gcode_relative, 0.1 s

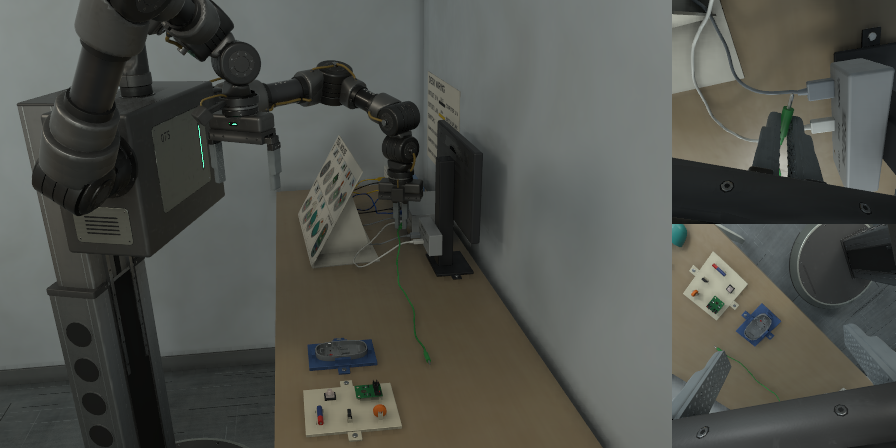R 305 -97 412, 0 0 -100, -97 23 0, 110. L 502 453 119, 0 0 -100, 100 -6 0, 8. Base. Camera 745 -1138 755, -24 90 -37, 97 24 -4

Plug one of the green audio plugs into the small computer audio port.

T2 G91 G1 X-3.8 Y17.2 Z-4.0 A0.1 B0.1 C-6.9 S0.0
